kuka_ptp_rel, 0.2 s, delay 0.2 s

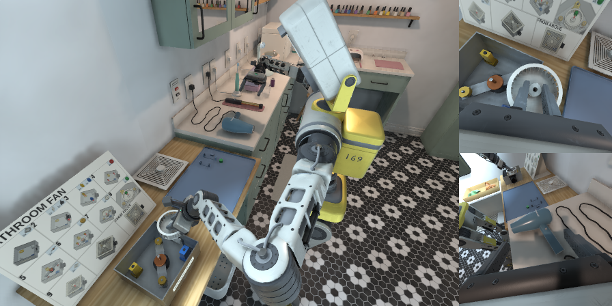R joints 71 72 -68 50 -43 101 -98, 442 -464 240, 14 81 -57, 98 -17 0, 110. L joints 86 85 -112 122 -146 47 71, 441 381 111, 64 9 -76, 15 -99 0, 25. Torso joints 457. Base. Camera 101 685 773, 29 -71 -64, -93 -38 0

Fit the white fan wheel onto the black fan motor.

R: PTP_REL {A1 0.00, A2 -0.03, A3 0.00, A4 -0.08, A5 -0.01, A6 0.04, A7 -0.04}
L: PTP_REL {A1 -0.87, A2 2.12, A3 0.99, A4 -4.53, A5 4.99, A6 -3.50, A7 -6.57}
L: GRIP(0.9)
